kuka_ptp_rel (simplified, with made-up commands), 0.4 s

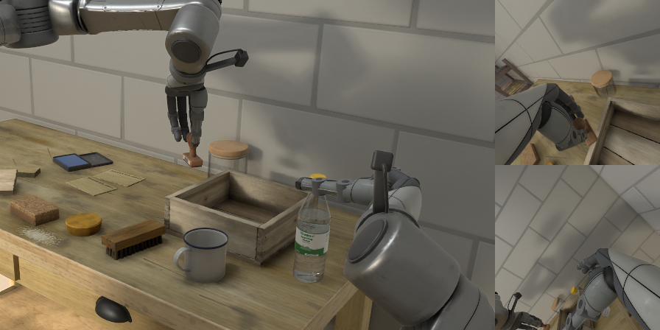R joints 23 33 0 105 -96 49 -125, 620 -136 250, 6 100 -4, 100 -7 -6, 104, tips 9 -10 133, 25 112 135, 7 113 135, -11 113 131. L joints 81 62 -66 94 -118 111 -61, 644 307 181, 9 -3 -100, -26 -97 0, 20, tips 16 -33 134, 25 -69 135, 7 -69 135, -11 -64 131. Torso joints 587. Camera 125 -623 488, 54 78 -32, 83 -56 6

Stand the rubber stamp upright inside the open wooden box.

R: PTP_REL {A1 0.11, A2 0.08, A3 -0.01, A4 0.17, A5 -0.16, A6 0.04, A7 0.32}
L: PTP_REL {A1 9.18, A2 -10.61, A3 -15.06, A4 -9.41, A5 10.60, A6 -1.42, A7 17.13}
L: GRIP(4.6)
SET_torso({t1 -1.0})
